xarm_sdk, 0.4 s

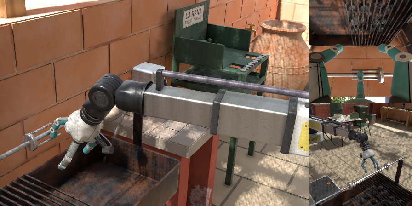R 200 -828 1015, 0 -56 -83, 87 -41 28, 97, tips 0 -56 146, 49 28 146, -49 28 146. Camera 887 -151 1580, -79 -47 -41, -52 85 4
arm.set_servo_cartesian([199.6, -828.5, 1014.7, 161.2, 28.9, 55.2])
arm.set_gripper_position(578)
arm.move_thumb(0.0, -56.0, 146.3)
arm.move_index(48.7, 27.9, 146.2)
arm.move_middle(-49.3, 28.2, 146.4)

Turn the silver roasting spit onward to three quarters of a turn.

arm.set_servo_cartesian([199.2, -822.2, 1017.1, 160.8, 29.5, 55.0])
arm.set_gripper_position(523)
arm.move_index(49.0, 28.1, 146.1)
arm.move_middle(-36.7, 21.2, 146.4)
